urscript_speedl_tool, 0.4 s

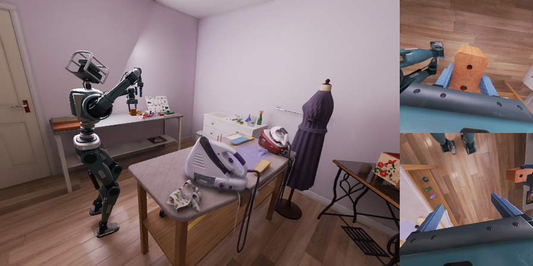R -557 230 1584, 0 100 0, -62 0 79, 110. L -705 434 1802, 1 100 1, 79 -1 61, 54. Base. Camera 1536, 3 34 94, 100 -8 0

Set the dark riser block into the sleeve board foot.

speedl(in_tool([0.000, 0.000, 0.000, 0.00, 0.00, 0.00]), a=5) # right
rq_move(0) # right
speedl(in_tool([0.000, 0.000, 0.000, 0.00, 0.00, 0.00]), a=5) # left
rq_move(154) # left
set_base([0.282, 0.140, -0.638])
